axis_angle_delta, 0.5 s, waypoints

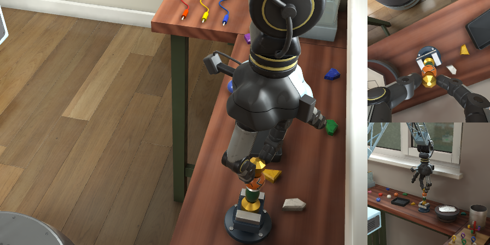R 699 -1 162, 0 0 -100, 50 87 0, 25, tips 0 -25 176, 30 125 157, 0 23 178, -30 125 156. Camera 695 -502 688, -16 72 -68, 98 22 0

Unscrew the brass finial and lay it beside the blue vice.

position: 0.0 0.0 0.0; rotation: 0.00 0.00 1.00 37.1; gripper: 0.5; thumb: 0.0 1.2 -0.4; index: 0.0 -0.7 0.6; middle: 0.0 -1.7 -0.6; ring: 0.0 -0.7 0.6
